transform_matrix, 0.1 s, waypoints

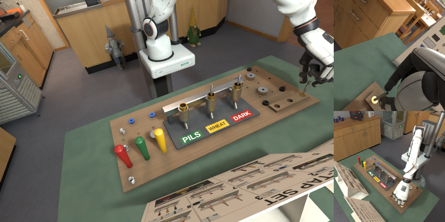R 723 383 93, 0 0 -100, 94 35 0, 4, tips 21 48 177, 22 85 178, 9 62 105, -14 58 94, -30 56 85. Base. Camera 1019 -261 518, -69 16 -70, 36 92 -14
matrix: -0.353 0.936 0.000 0.723 0.936 0.353 0.003 0.383 0.003 0.001 -1.000 0.093; gripper: 0.004; thumb: 0.021 0.048 0.177; index: 0.022 0.085 0.178; middle: 0.009 0.062 0.105; ring: -0.014 0.058 0.094; little: -0.030 0.056 0.085
base: 0.000 0.000 0.000

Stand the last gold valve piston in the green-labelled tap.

matrix: -0.359 0.933 0.000 0.723 0.933 0.359 0.000 0.383 0.000 0.000 -1.000 0.093; gripper: 0.000; thumb: 0.021 0.053 0.177; index: 0.022 0.082 0.178; middle: 0.009 0.061 0.104; ring: -0.014 0.058 0.093; little: -0.030 0.055 0.084
base: 0.000 0.001 0.000
